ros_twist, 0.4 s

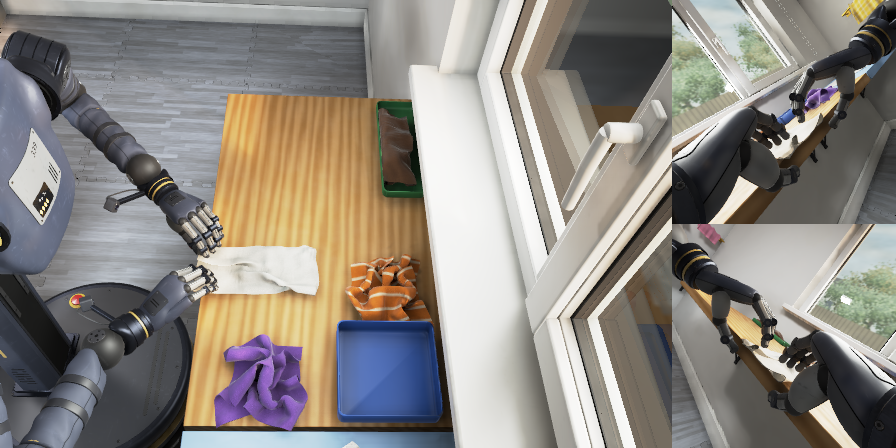R 356 -45 770, 49 52 -70, 48 51 72, 44, tips 15 18 124, 21 76 125, 4 77 125, -12 77 122, -28 79 109. L 354 46 769, 50 -51 -69, -49 49 -72, 40, tips 15 -19 124, 21 -75 125, 4 -74 125, -13 -75 121, -27 -77 110. Base. Camera 577 -668 1846, 4 59 -80, 100 0 5

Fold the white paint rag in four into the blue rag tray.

right_twist: {linear: {x: 0.000, y: 0.000, z: 0.000}, angular: {x: 0.00, y: 0.00, z: 0.00}}
right_gripper: {position: 0.028}
right_thumb: {thumb_x: 0.000, thumb_y: 0.014, thumb_z: 0.000}
right_index: {index_x: 0.000, index_y: -0.017, index_z: 0.000}
right_middle: {middle_x: 0.000, middle_y: -0.017, middle_z: 0.000}
right_ring: {ring_x: 0.000, ring_y: -0.019, ring_z: 0.000}
right_little: {little_x: 0.000, little_y: -0.017, little_z: 0.000}
left_twist: {linear: {x: 0.000, y: 0.000, z: 0.000}, angular: {x: 0.00, y: 0.00, z: 0.00}}
left_gripper: {position: 0.027}
left_thumb: {thumb_x: 0.000, thumb_y: -0.010, thumb_z: 0.000}
left_index: {index_x: 0.000, index_y: 0.017, index_z: 0.000}
left_middle: {middle_x: 0.000, middle_y: 0.017, middle_z: 0.000}
left_ring: {ring_x: 0.000, ring_y: 0.017, ring_z: 0.000}
left_little: {little_x: 0.000, little_y: 0.010, little_z: 0.000}
cmd_vel: {linear: {x: 0.000, y: 0.000}, angular: {z: 0.000}}
